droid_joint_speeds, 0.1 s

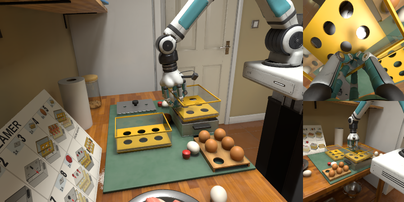R joints 1 30 108 1 51 0, 529 -2 120, -17 1 -99, 98 -3 -17, 13, tips 0 -9 145, 11 -2 147, 9 15 147, -8 16 147, -8 0 151. Torso joints 773. Base. Camera 751 756 459, -14 -91 -38, -99 16 -4

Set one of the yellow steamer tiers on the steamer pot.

[0.02, -0.02, 0.04, 0.06, -0.04, 0.01, 1.00, 0.000, 0.000, 0.000, 0.000, 0.000, 0.000, 0.000, 0.000, 0.000, 0.000, 0.000, 0.000, 0.000, 0.000, 0.000, 0.000, 0.000, 0.000, 0.00]
